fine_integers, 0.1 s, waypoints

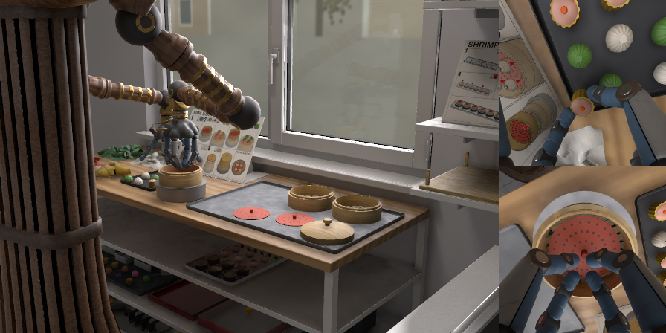R 558 10 131, 0 0 -100, 97 24 0, 21, tips 0 -20 179, 20 0 179, 0 20 179, -20 0 179. L 804 274 56, 1 -4 -100, -95 -32 0, 32, tips 0 22 179, 136 0 165, 0 -29 179, -141 0 162. Base. Camera -1127 -1369 670, 82 52 -25, 53 -85 0
55759,1043,13104,19392,24692,24,2053,0,-2018,17904,2044,-42,17929,-27,1995,17898,-1994,-10,17902,80376,27364,5632,25261,-18229,548,3153,0,2230,17902,13581,-2,16493,4,-2883,17889,-14077,0,16229,0,0,0

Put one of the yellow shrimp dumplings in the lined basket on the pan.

59000,-8916,22085,19420,24660,-42,7621,0,-5049,17901,5024,-42,17900,-26,5073,17868,-5030,-10,17870,70912,19515,12269,25966,-17202,609,1664,0,2106,17834,13630,-2,16455,5,-2571,17782,-14099,0,16216,10,-14,-4
